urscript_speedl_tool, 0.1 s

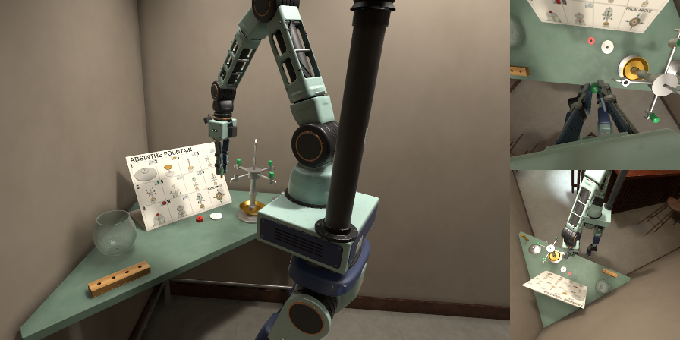R -104 393 1057, -1 100 0, 45 0 89, 16. Base. Camera 658, 2 35 94, 100 -5 0

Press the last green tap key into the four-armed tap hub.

speedl(in_tool([-0.043, 0.207, -0.041, -0.08, 0.01, 0.52]), a=5)
rq_move(255)
set_base([0.000, 0.000, 0.00])
